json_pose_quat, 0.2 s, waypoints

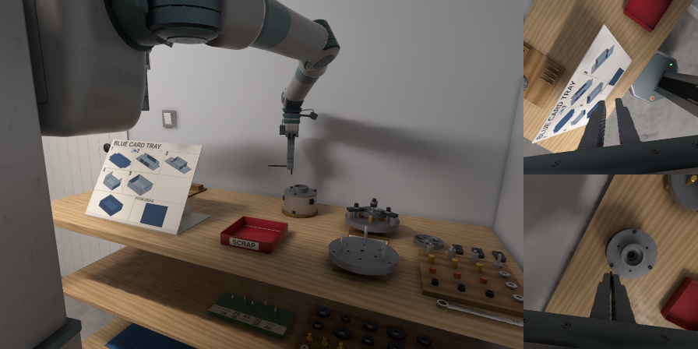R 774 -291 171, 0 0 -100, -98 -21 0, 4. L 465 121 390, 0 0 -100, -84 -55 0, 18. Base. Camera -370 -480 390, 94 25 -21, 26 -97 1
{"right": {"position": [0.774, -0.291, 0.171], "rotation": [0.001, -0.779, 0.627, 0.002], "gripper": 0.004}, "left": {"position": [0.465, 0.121, 0.390], "rotation": [0.002, 0.880, -0.475, 0.000], "gripper": 0.018}, "base": [0.000, 0.000, 0.000]}

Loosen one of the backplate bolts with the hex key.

{"right": {"position": [0.773, -0.290, 0.167], "rotation": [0.001, -0.778, 0.628, 0.000], "gripper": 0.000}, "left": {"position": [0.465, 0.122, 0.390], "rotation": [0.003, 0.880, -0.476, 0.000]}}
